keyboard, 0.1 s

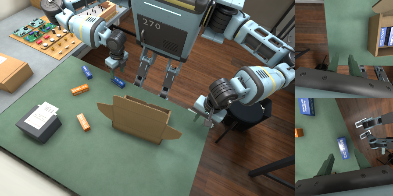R -76 695 632, 0 100 1, 62 0 79, 58. L 297 632 340, 0 100 0, -78 0 62, 26. Base. Camera 777, 10 82 57, 99 -12 0

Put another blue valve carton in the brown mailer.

R> d1 f7
